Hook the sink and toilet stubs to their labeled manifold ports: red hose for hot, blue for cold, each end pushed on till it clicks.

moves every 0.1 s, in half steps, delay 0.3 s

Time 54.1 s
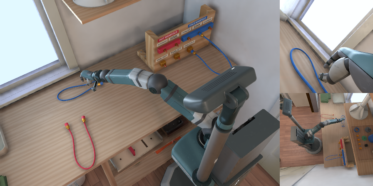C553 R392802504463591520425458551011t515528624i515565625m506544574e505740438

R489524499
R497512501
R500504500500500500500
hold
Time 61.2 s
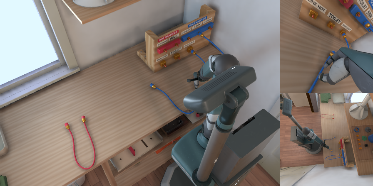C553 R572809497497599489505511599012t515528624i516566625m506544575e574685418

R523482568500542521500
R517474566499546524500
R510464559498548526500
R505460555498548526500
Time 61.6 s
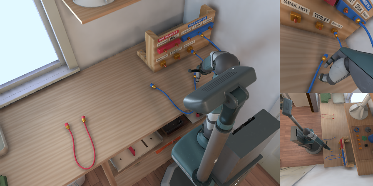C553 R575805507487599490522513597012t515528624i516566625m506544575e575686422

R505462555499546524500
R505468559500544522500
R507482569500542521500
R510494580501538519500
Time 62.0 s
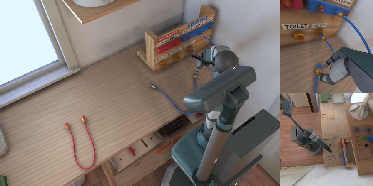C553 R576796522464593498554523581012t515528624i516566625m506544575e576689428

R516510590503532515500
R520522594503526511500
R520532592504520509500
R517538584505516507500
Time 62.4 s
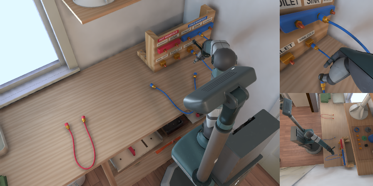C553 R577792536452587509570532564012t515528624i516566625m506544575e577692436

R511538560504512505500
R504532536503508504500
R501520516
R500510504
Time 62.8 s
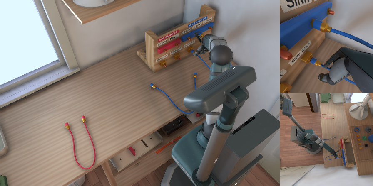C553 R581800558448583520577537551012t515528624i516566625m506544575e579705454

hold
hold
hold
hold
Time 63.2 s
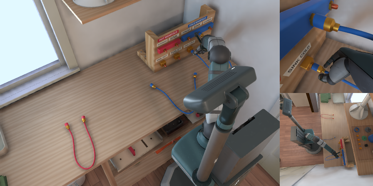C553 R581803561447582521578538550012t515528624i516566625m506544575e580707456

hold
R501500498
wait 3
Rt500505500i500496500
hold
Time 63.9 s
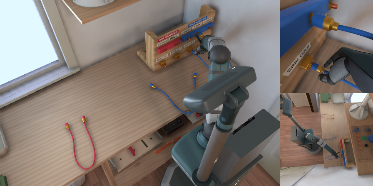C553 R581804561447582522578537550012t515528624i516566625m506544575e580707456

Ri500496500
Rt500504500i500495500
hold
Rt500504500i500495500
Rt500499500i500498500
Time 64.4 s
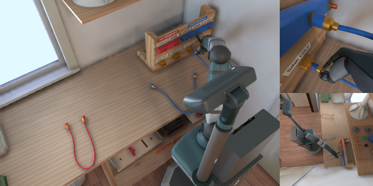C553 R581804561447582522578537550006t515532624i516562625m506544575e580707456

Rt501509497i502490496m500499498
Rt502520492i504480491m500500497
Rt503527488i505474487m500500497
Rm500500497
Rm500500497
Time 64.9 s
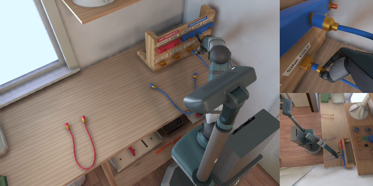C553 R581804561447582521578538550001t515535624i517558625m506544573e580707456

Rm500500497
Rt503526489i505474488m500500497
hold
Rt504531485i506469484m500500497
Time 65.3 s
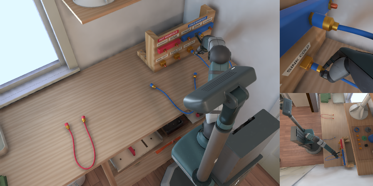C553 R581804561447582522578537550000t516536624i516557625m506544569e580707456

R501500498t504533484i507467482m500500497
R496498500m500500497
R486498506500498500500m500500497
R477498513500496500500m500501498
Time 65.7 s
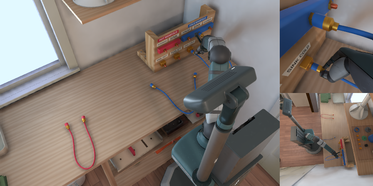C553 R581804561447582522578537550000t515536624i516557625m507544566e580707456

R473498517503494499500
R482500513503496499500
R497500501502502501500
R506502497
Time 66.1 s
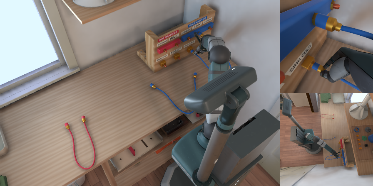C553 R580803562447582521577537551000t513538623i516559626m507545563e579708457

R504502497
R501500498500500500500
R501500498
R501500498
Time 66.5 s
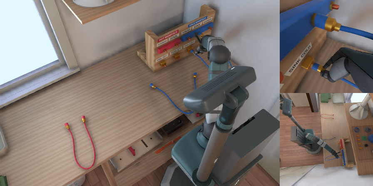C553 R580803562447582522578537550000t514538623i516559626m507545563e579707456

Rt505529486i506468483m500500501
R500498500t503513495i503484493m500500503
R502496501t502494500i500503499m500497507
Rt501487501i499510500m500497507
R501492498t500487501i498512500m500500507
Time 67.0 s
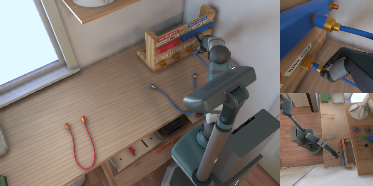C553 R581803561447582522578537550000t514537623i516558626m507545563e579707456

R502488492503500499500t500491501m500501504
R501480480506496497500t500497500i499503500m500500502
R494468465513488493500i500499500m499500502
R478460448521480486500t500501500
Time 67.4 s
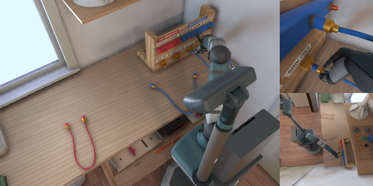C553 R581802561447582522578537550016t515525624i515568625m507543572e580706455

R461460432526470480500
R456466429527464474500
R460474438523460469500
R468484454518460466500
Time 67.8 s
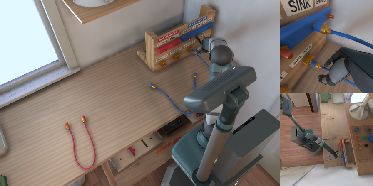C553 R578795552451583526574524563017t515524624i515569625m506543574e577696442

R478492468511460463500
R489496478504460462500
R494500486501460460500
R498504490499462459500
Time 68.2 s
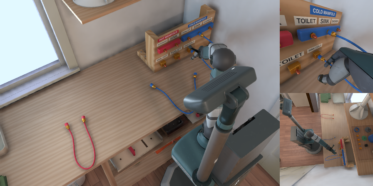C553 R572791541461588528557499582017t515524624i515569625m506543574e575691433

R503508495496462460500
R505510496496462460500
R505510496499460459500
R502510492499460459500
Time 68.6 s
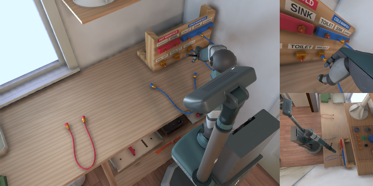C553 R572791537482596521528484595017t515524624i515569625m506543574e575689430

R501512489499460459500
R500514487501460460500
R498516483503462461500
R497516480505462460500
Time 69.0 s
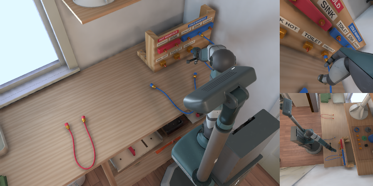C553 R574793536507598518493482598017t515524624i515569625m506543574e574690431

R494516477508460459500
R492518473510462460500
R491520470510462460500
R492524469511464458500
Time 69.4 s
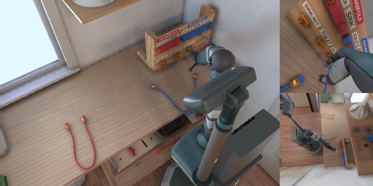C553 R575797532533590528456488589017t515525624i515569625m506543574e573689430

R492528469511464458500
R492536469512466459500
R496548469512468459500
R500552475511476467500
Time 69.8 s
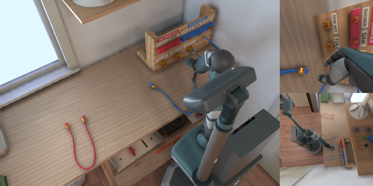C553 R573801526548574546431499572017t515525624i515569625m506543574e572689430

R502548483506486480500
R502532492502494492500
R502514496
hold
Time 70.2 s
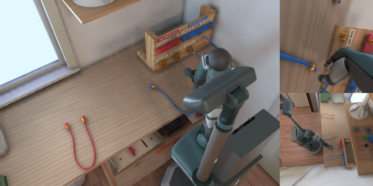C553 R573810521554556563419514557017t515525624i515569625m506543574e571693438

R500500500
R500500500500500500500
R500506500
R502514501
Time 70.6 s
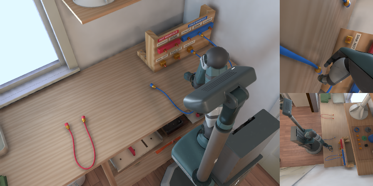C553 R573813520555555564419516556017t515525624i515569625m506543574e571694440

R504522502499500497500
R504526500
R504522497
hold
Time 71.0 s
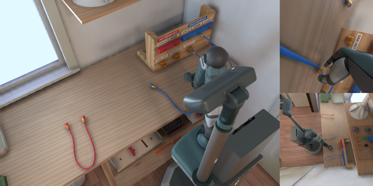C553 R573815520555554564419516556017t515525624i515569625m506543574e571695441

R500502500
hold
hold
Rt500505500i500496500
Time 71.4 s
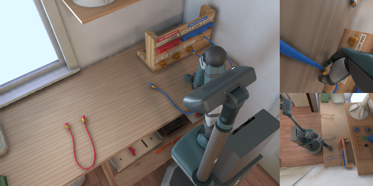C553 R574818520555554563419517556017t515525624i515569625m506543574e571698445

hold
R500502500t500505500i500496500
Rt500504500i500496500
Rt500504500i500495500
Rt500504500
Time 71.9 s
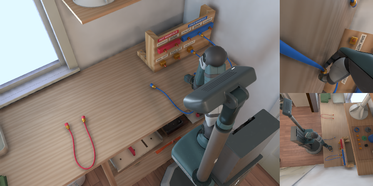C553 R574819520555554563419517556010t515529624i515566625m506543574e571698446

Rt500505500i501494500
Rt500508498i501492498m500500499
Rt501513495i502487495m500500497
hold
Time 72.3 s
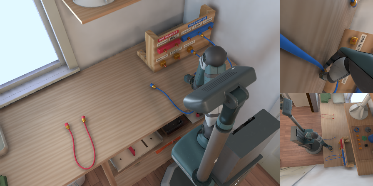C553 R574819520555554563419517556005t515533625i515562626m506543574e571698446

Rt501514495i502486495m500500497
Rt501513496m500500497
Rm500500497
Rm500500497
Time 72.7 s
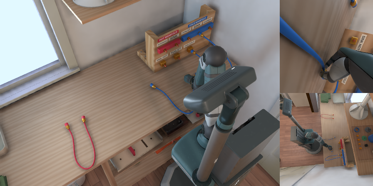C553 R574819520555554563419517556000t515536623i516559625m506544572e571698446

hold
Rm500500497
hold
Rm500500497
R502486501501500498500
R503458504500496496500m500500497
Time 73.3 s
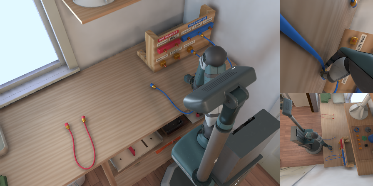C553 R574819520555554563419517556000t515536624i516559625m506544567e571698446

R502438505498492487500
R503436511496486478500
R504444518495482470500
R507454522495480470500t501514495i503485494m500501500
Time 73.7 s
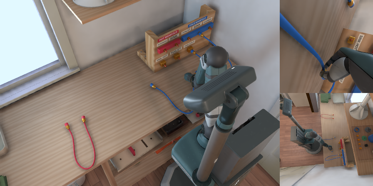C553 R574811521556552565418521554000t516536624i516559625m506544563e571693438

R508456524495480470500t501513496i502486495
R508454527493480469500
R509448534493480469500
R512442542495480470500
